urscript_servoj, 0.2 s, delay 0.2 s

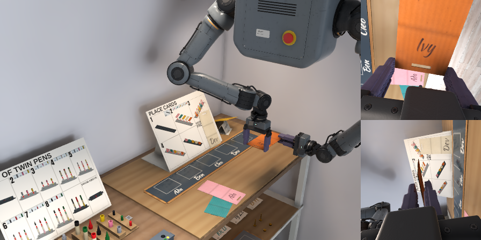R joints 13 19 -72 58 -26 49 89, 242 73 183, 0 100 -1, 0 -1 -100, 16. L joints -26 32 -61 119 41 -76 24, 92 118 194, 0 0 -100, -1 -100 0, 90. Torso joints 786. Base. Camera -1274 -601 1004, 70 58 -42, 65 -76 1
servoj([0.2268, 0.3352, -1.2619, 1.0120, -0.4499, 0.8475, 1.5480]) # right
rq_move(213) # right
servoj([-0.4609, 0.5580, -1.0574, 2.0837, 0.7147, -1.3324, 0.4276]) # left
rq_move(12) # left
set_torso([0.786])
set_base([0.000, 0.000, 0.0000])

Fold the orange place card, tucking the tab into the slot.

rq_move(255) # right
servoj([-0.4613, 0.5571, -1.0538, 2.0839, 0.7106, -1.3332, 0.4253]) # left
rq_move(16) # left
